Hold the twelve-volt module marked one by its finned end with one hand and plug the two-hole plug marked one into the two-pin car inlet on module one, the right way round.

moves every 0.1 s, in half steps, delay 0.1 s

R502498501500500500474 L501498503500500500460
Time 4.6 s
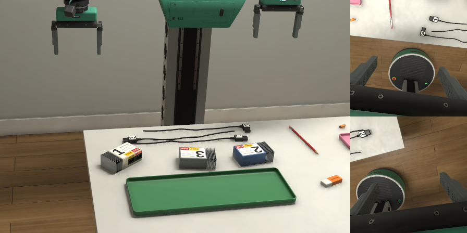C527 R440657648501600500401500486110e384615721 L583642662500600499401500486110e659601715

R505504496500504500500 L498506499498494499460
R510512485503508499500 L493520493496486495460
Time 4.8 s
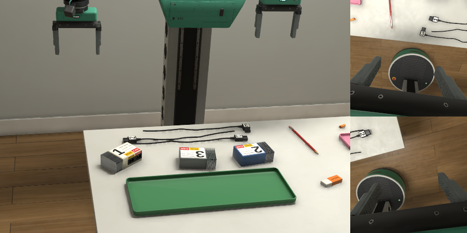C527 R441657647501600500401501487084e384615721 L583642662500600499401500484076e659602714

R517524468506514499500 L486538486496474492470
R524536453506520499500 L480554479492464490500
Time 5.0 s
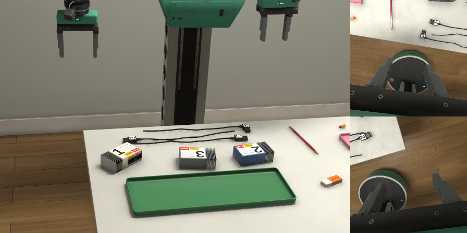C527 R442660644501600502400501492084e386615717 L581646660503600498403503475046e657602712

R530544445506524499500 L473566475489456488500
R534550436507528497500 L470574473487448487500
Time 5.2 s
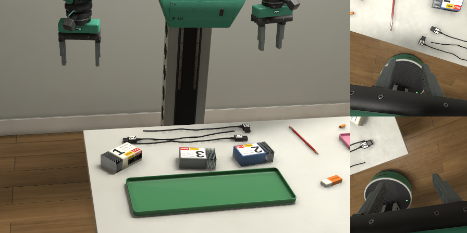C527 R446665637502600505400502502084e390616711 L578654657509599495409506459046e653604709

R535554434509530497500 L470576473487448487500e441514458
R536554432508532498500 L471576471487448484500
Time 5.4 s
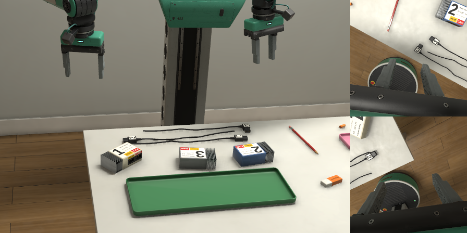C527 R449671629504600508401503513084e396618704 L575663654515599493420508441046e647605704

R536552432508532498500e565512435 L470574473487448484500
R536552432507530497500 L469574474487448487500
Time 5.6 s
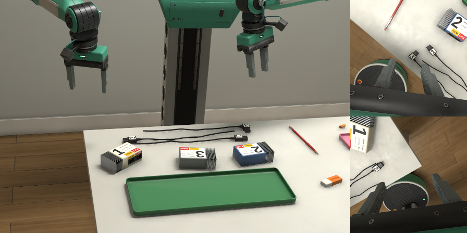C527 R453678622506599512403503526084e403620697 L571671650523597493434510426046e639608700

R539554432507530497500 L470576473486446486500
R536556432508532498500 L470576473487446484500
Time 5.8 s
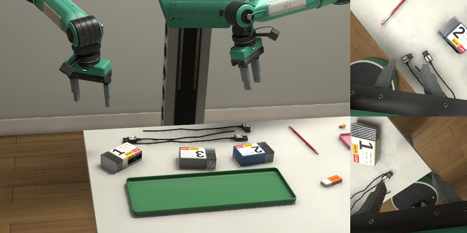C527 R457684614509599514407503537084e411622690 L568680647530595494452510413046e631612695

R537554431508532498500 L467574473488446485500
R537552431507530497500 L466574475486448486500e411546471
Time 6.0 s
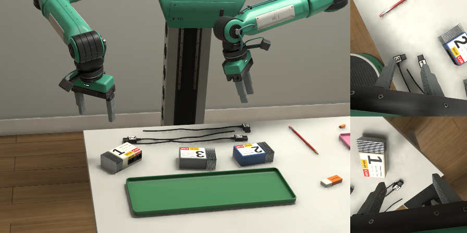C527 R461690606511598517412502548084e421626684 L564689643537593497472508404046e622617692

R535548437507528497500 L471570478487452487500
R530542445506524499500 L473560482489456488500
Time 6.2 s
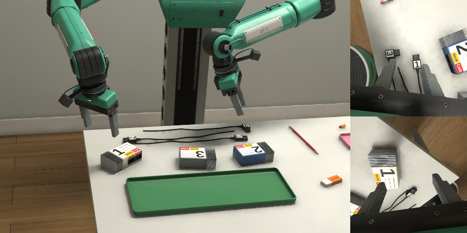C527 R464696598515597519418501557084e432630678 L560697641542591500490505401046e613622689

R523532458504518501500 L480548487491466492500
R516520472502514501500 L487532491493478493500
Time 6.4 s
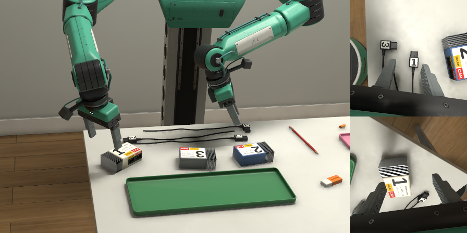C527 R467700593516597520423500563084e445633674 L558703639545589504505502400046e606627688

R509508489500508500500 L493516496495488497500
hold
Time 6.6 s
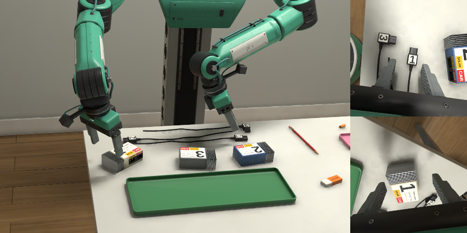C527 R468702591517596520425500566084e452635673 L557705638547588505510500401046e603629688

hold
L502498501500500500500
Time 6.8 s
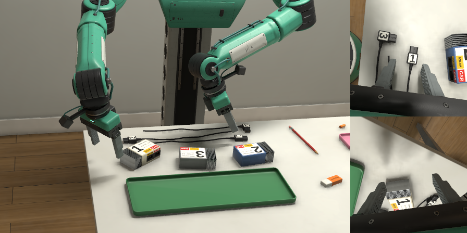C527 R468702591517597520425500566084e452635673 L557705638547588505510500401046e603629688

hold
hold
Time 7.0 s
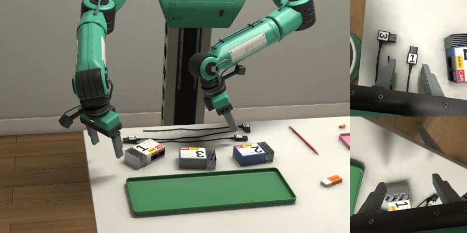C527 R468702591517597520425500566084e452635673 L557705638547588505511500401046e603629688

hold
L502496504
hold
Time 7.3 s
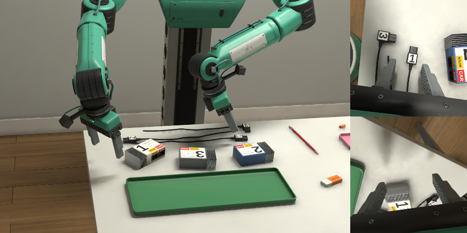C527 R468702590517597520425500566084e452635673 L557705638547588505511500401046e603629688

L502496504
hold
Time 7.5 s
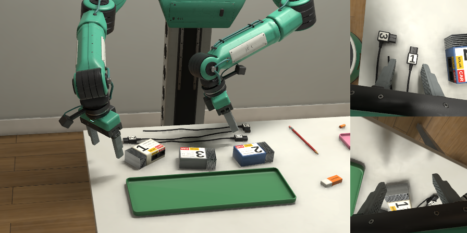C527 R468702590517597520425500566084e452635673 L557705638547588505510500401046e603629688

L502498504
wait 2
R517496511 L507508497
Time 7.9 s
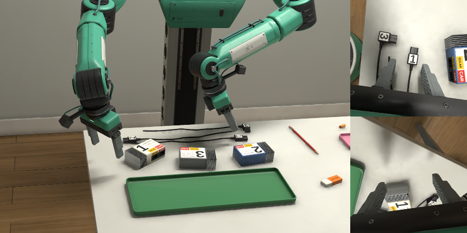C527 R468702590517597520425500566084e452635673 L557705638547588505511500401046e604629688

R530494516500502500500 L513518492500500500495
R547492520 L517528492
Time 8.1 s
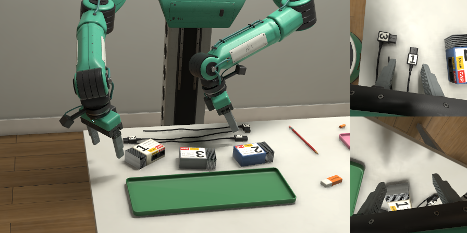C527 R470702591517597520425500566084e450635673 L558706637547588505511500401046e603630688

R560492521500502500500 L518532495
R568496524500504500500 L514528497
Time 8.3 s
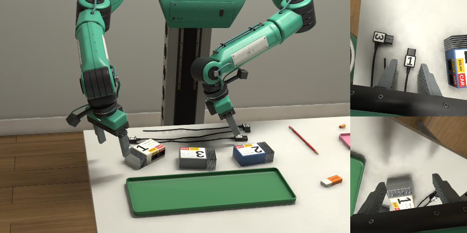C527 R476701593517597520425500567084e448634674 L559710636547588505511500401041e604633688

R564504524500504500495 L509520501e494506501
R540520520 L504510505e497504501
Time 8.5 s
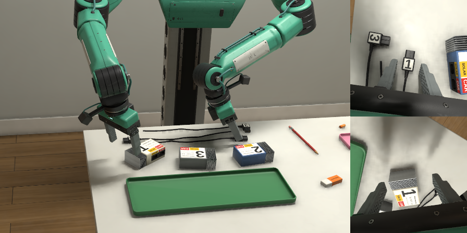C527 R481701595517597519426500568084e447634674 L561712636547588505511500401041e604633688

R517534514 Le499506502
R506538509 L502498501500502500500
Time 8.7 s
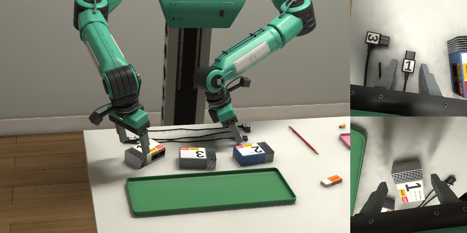C527 R487704597517597519427499568079e447636674 L561714636547588505511500401041e604634688

R504532508
R506526509
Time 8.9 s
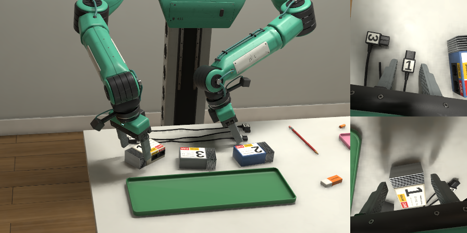C527 R487709597518597519427500568079e448638674 L561714636547588505510500400041e604634688

R504520508
R504510505
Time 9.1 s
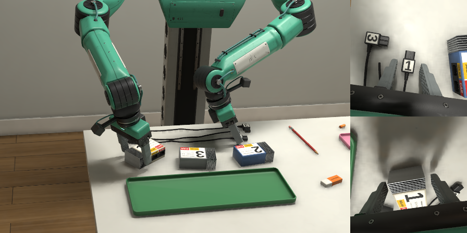C527 R487712598518596519427500568079e448640674 L561714636547588505510500400041e604634688

hold
hold
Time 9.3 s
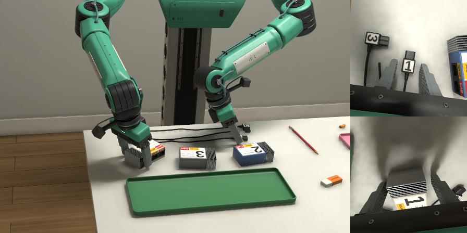C527 R488713598518597519427500568079e448640674 L561714636547588505510500400041e604634688

hold
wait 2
R501494506
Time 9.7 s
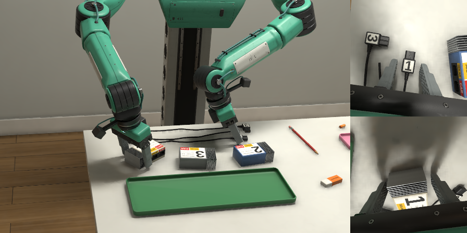C527 R488713598518597519427500568079e448640674 L561714636547588505510500400041e604634688

R503494507
hold
